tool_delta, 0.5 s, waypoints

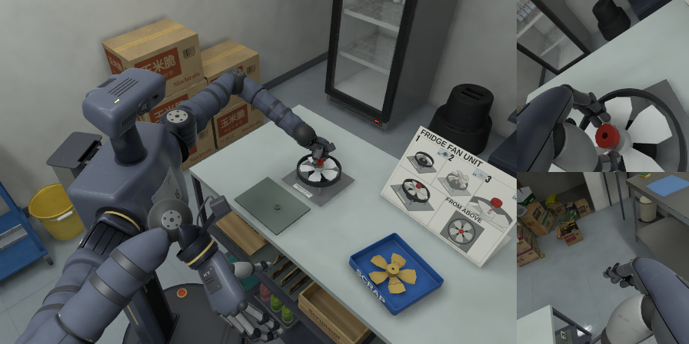R -1 642 353, 73 66 18, 10 16 -98, 96, tips 15 -12 123, 21 106 124, 4 106 125, -13 107 122, -28 104 102. L 199 1055 1152, 1 100 -1, -60 0 -80, 39, tips 15 -20 124, 23 -74 125, 7 -74 126, -10 -40 66, -22 -39 59. Base. Camera 1961, -3 69 72, 100 4 0

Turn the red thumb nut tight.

R501500500 L500500499501499380501t499500500i500499500m500500500r500501501l500500500 B500500500
